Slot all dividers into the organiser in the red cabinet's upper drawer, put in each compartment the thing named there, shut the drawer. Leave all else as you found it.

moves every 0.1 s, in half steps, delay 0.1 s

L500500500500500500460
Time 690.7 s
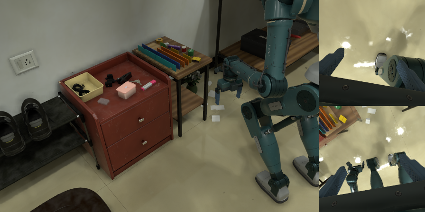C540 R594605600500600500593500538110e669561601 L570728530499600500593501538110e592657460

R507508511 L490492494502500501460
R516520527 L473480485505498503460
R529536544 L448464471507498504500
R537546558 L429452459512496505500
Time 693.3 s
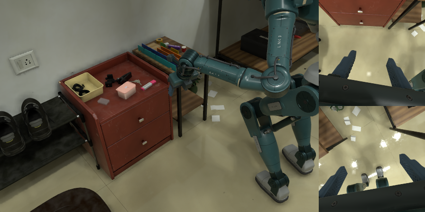C540 R627647656500600500593500538110e689586614 L507682494480590538588500547064e583635435

B540506515
B549508519
B556509522
B560510524
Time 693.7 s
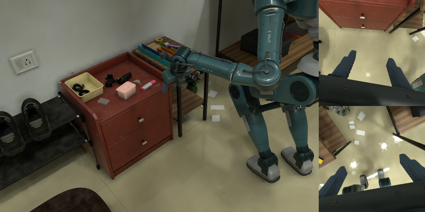C540 R612647669500600500591500542110e676586629 L499682501478590537586500551064e577635445

B563511526
B565512526
B563511525
B560510524
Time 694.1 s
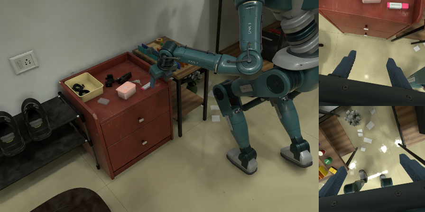C540 R584648688500600500588500548110e651586654 L484682513476591535582500557064e567635463

B554509522
B547508519
B538506515
B528504511
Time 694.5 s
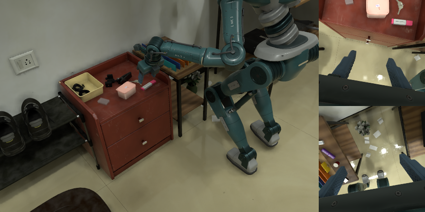C540 R559648704500600500584500554110e628586674 L471682522474591533578500563064e557635478

B516502507
hold
hold
hold
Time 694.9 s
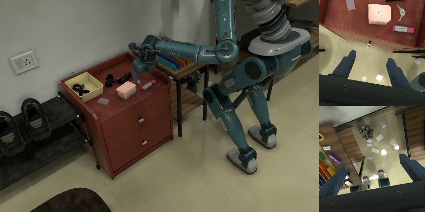C540 R550648709500600500583500556110e620586680 L467682525473591532576500564064e553635483

hold
hold
hold
R500502500
R500508500e500508500 L500508500e500508500
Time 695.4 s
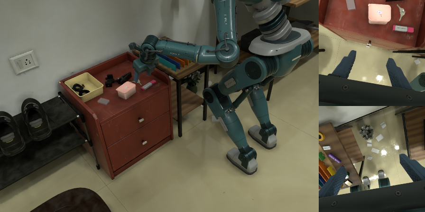C540 R551647708500600500583500556110e620586680 L467682525473591533577500564064e554635482

R500516500e500518500 L500518500e500518500
R500528500e500528500 L500528500e500528500
R500536500e500536500 L500536500e500536500
R500546500e500544500 L500546500e500542502
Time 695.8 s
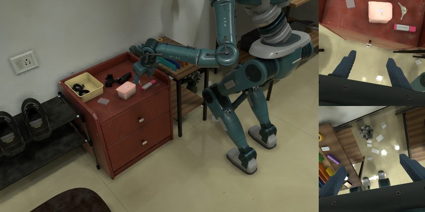C540 R551652708500600500583500556110e620590680 L467687525473591533577500564064e554638482

R500550500e500546500 L500550500e500544502
R500550500e500544500 L500548500e500544502
R500544500e500542500 L500544500e500542500
R500540500e500542500 L500542500e500542500
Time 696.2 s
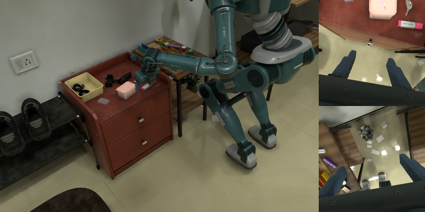C540 R551663708500600500583500556110e620599680 L467697525473590533577500564064e554648483

R500540500e500542500 L500542500e500542500
R500540500e500540500 L500540500e500540500
R500538500e500538500 L500536500e500538498
R500540500e500540500 L500540500e500540498
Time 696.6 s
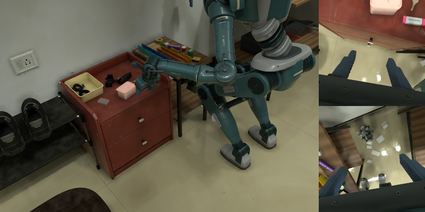C540 R550672708500600500583500556110e620608680 L467706525473590533577500564064e554657483

R500542500e500542500 L500542500e500542500
R500542500e500542500 L500544500e500542500
R500544500e500542500 L500544500e500544500
R500542500e500542500 L500542500e500542500
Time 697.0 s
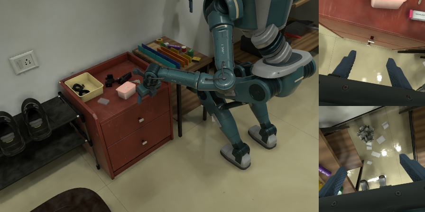C540 R551681708500600500583500556110e620618680 L467715525473591533577500564064e554666483

R500540500e500542500 L500538500e500542500
R500540500e500542500 L500540500e500542500
R500540500e500542500 L500542500e500542500
R500542500e500542500 L500542500e500542500
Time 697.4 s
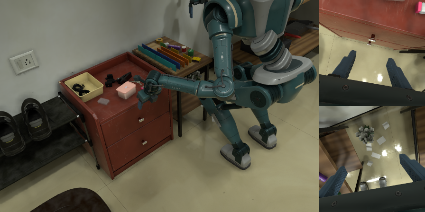C540 R550690708500600500583500556110e620627680 L467724525473591533577500564064e554675483

R500542500e500542500 L500540500e500542500
R500540500e500540500 L500538500e500542500
R500532500e500536500 L500534500e500538498
R500522500e500528500 L500524500e500530498
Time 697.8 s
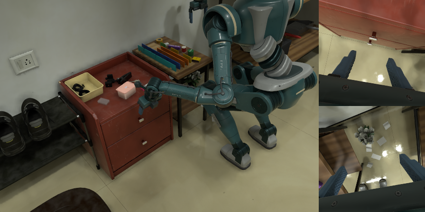C540 R550699708500600500583500556110e620636680 L467733525473591533577500564064e554684483

R500510500 L500512500e500516498
L500502500
L500500500
hold
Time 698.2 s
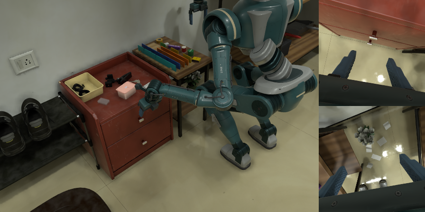C540 R550700708500600500583500556110e620639680 L467735525473591533577500564064e554688482

hold
hold
E490499
E465495
E434491
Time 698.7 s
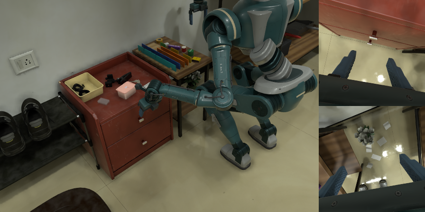C540 R551700708500600500583500556110e620639680 L467735525473591533577500564064e554688482

E414489
E414489
E437492
hold
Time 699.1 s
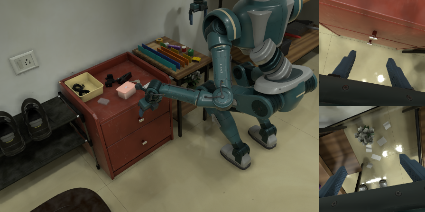C540 R551701708500600500583500556110e620639680 L467735525473591533577500564064e554688482

hold
hold
hold
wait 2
L490520512
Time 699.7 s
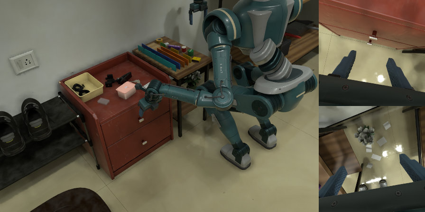C540 R550701708500600500583500556110e620639680 L467735525473591533577500564064e554688482

L482544526
L472564537
L468574542500502500500
L472568537
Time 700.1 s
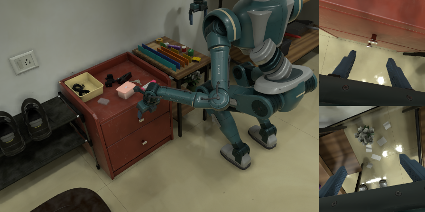C540 R551701708500600500583500556110e620639680 L463743529473590533577500564064e549692486

L480556526
L485546519
L487546518
L489542517
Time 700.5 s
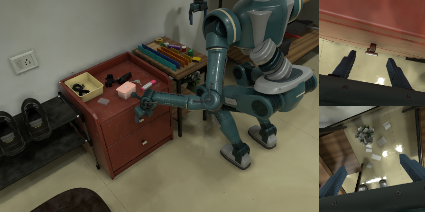C540 R550701708500600500583500556110e620639680 L458756536473591533577500564064e543697491

L489536513
L493520508
hold
hold
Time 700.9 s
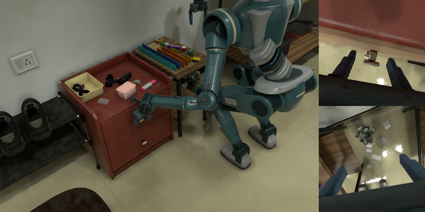C540 R550701708500600500583500556110e620639680 L456764539473591533577500564064e540700495

L499500498500500500460
L499500498499500498460
L500500500500500500460
L501500502500500500463
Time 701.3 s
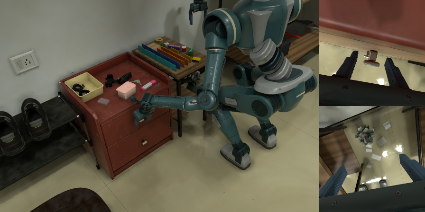C540 R550701708500600500583500556110e620639680 L456764538473591533577500564052e540699495

hold
hold
hold
hold
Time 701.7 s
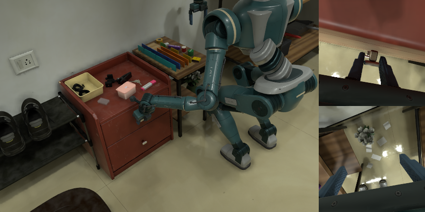C540 R550701708500600500583500556110e620639680 L456764538473591532577500564030e540699495

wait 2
L517500482
L537500460
L556500436
L566498424
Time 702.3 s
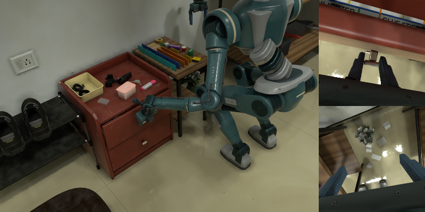C540 R550701708500600500583500556110e620639680 L460764533473590533577500564030e544698493

L571498417
L571498417
L570498419e568470479
L570498419e569474488
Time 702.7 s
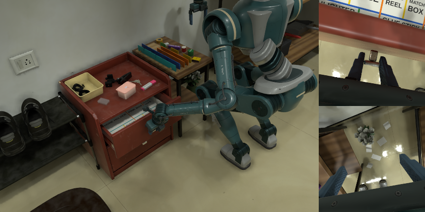C540 R550701708500600500583500556110e620639680 L474764516473590533577500564030e559692486

L569498418e570488503
L571498417e570500517
L570498419e564502522
L568498423e553506526
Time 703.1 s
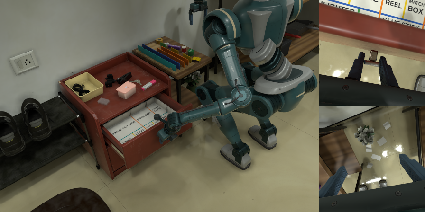C540 R550701708500600500583500556110e620640680 L489764498473590533577500563030e573689486

L558498435e539500518
L549498447e528492506
L541498458e523496508
L534498466e516506514
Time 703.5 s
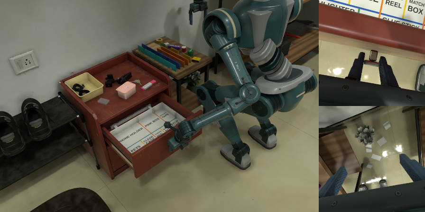C540 R550701708500600500583500556110e620639680 L498764486473590533577500563030e582690490

L522498482e511506512
L512498493499500498514
hold
hold
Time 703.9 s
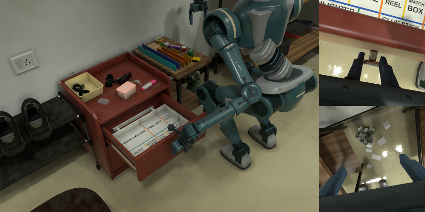C540 R550701708500600500583500556110e620639680 L503764481473591533577500563036e584691492

hold
L499496498
L505476493e509496500
L512452484500500500482e516496505
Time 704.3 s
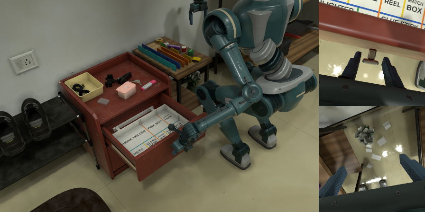C540 R551701708500600500583500556110e620639680 L503763481473591532577500563044e584690492

L513428482496500497500e520496508
L509412486492500493500e512502510
L503398496486500487500e498506505
L490394512481500481500e481506494
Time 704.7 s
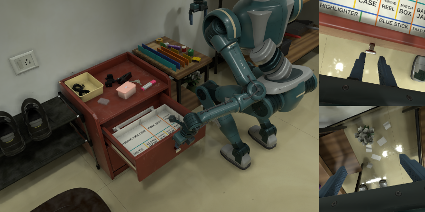C540 R550701708500600500583500556110e620640680 L506746478476593528577500564026e588690493

L464418539475500479500e456504478
L441452568474500477500e428504468
L431480582475500479500e410500462
L433494579480500484500e402500469
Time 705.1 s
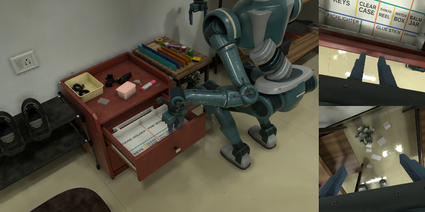C540 R551701708500600500583500556110e620639680 L498731488491599510577500564026e579691490

L449500561484500488500e416504483
L464500544491500491500
L483500523495500496500
hold
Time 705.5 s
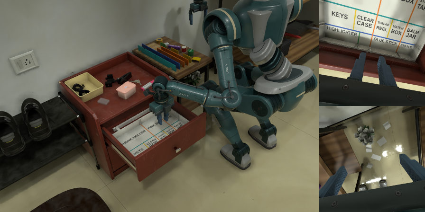C540 R550701708500600500583500556110e620639680 L488731500500600500577500564026e562691485

hold
hold
L493496524503500505497
L484490551504500512497
L479486579504500516500
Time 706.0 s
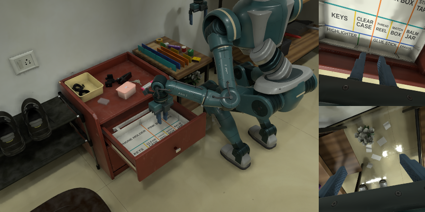C540 R550701708500600500583500556110e620639680 L487730502498600500577501564023e560692486

L472482601505500522500
L468478614505500527500e472526524
L467478617505500527500e461512512
L467478617507502526500e452512517
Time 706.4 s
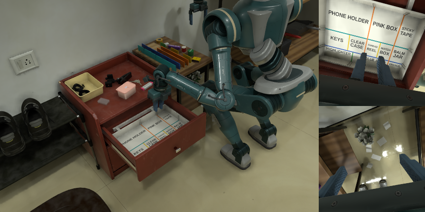C540 R551701708500600500583500556110e620640680 L481727522483598503576511564023e556697490

L468478619507502526500
L471476620506500524500
L473476619506500520500
L479476618505502513500
